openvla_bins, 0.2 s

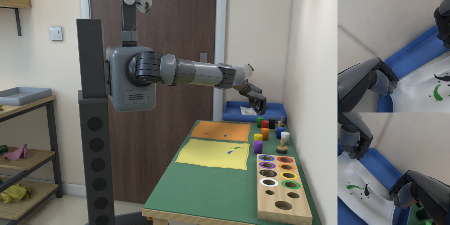R 460 1 1599, 15 94 30, 99 -15 -1, 0, tips 18 49 119, 24 55 124, 6 57 125, -13 50 121. L 495 -45 1767, 14 95 29, -99 12 8, 0, tips 16 -47 120, 24 -56 125, 6 -57 124, -13 -50 121. Base. Camera 1220, -1 -97 -26

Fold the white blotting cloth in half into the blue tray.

127 132 129 128 128 128 0 128 128 128 128 128 128 128 128 128 128 128 128 127 132 129 126 130 128 0 128 128 128 128 128 128 128 128 128 128 128 128 128 128 128
